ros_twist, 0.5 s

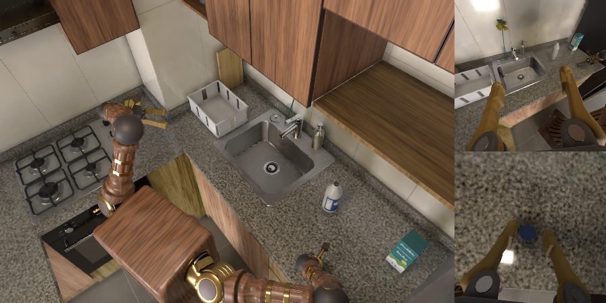R 402 -439 932, 47 -17 -87, -34 -94 0, 46. L 390 317 1351, 67 -63 -40, -57 -78 26, 100. Camera -112 -517 2272, 44 44 -78, 62 -78 -9

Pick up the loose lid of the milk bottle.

right_twist: {linear: {x: 0.003, y: 0.000, z: -0.030}, angular: {x: 0.00, y: 0.00, z: 0.00}}
right_gripper: {position: 0.037}
left_twist: {linear: {x: 0.000, y: 0.000, z: 0.000}, angular: {x: 0.00, y: 0.00, z: 0.00}}
left_gripper: {position: 0.100}
